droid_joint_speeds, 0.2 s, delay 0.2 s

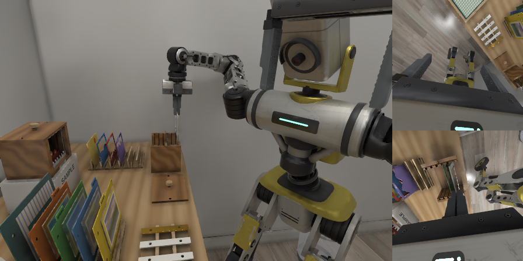R joints 66 140 -48 132 -59 96 -56, 141 -442 224, 1 0 -100, -83 56 -1, 1. L joints 156 21 -125 78 -32 102 -136, 382 130 415, 0 0 -100, 0 -100 0, 110. Torso joints 337. Base. Camera 656 228 448, -64 -69 -33, -74 67 4

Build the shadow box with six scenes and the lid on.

[0.01, -0.01, -0.19, 0.10, -0.14, -0.12, 0.03, 0.99, 0.00, 0.00, 0.00, 0.00, 0.00, 0.00, 0.00, 0.00, 0.000, 0.000, 0.000, 0.00]
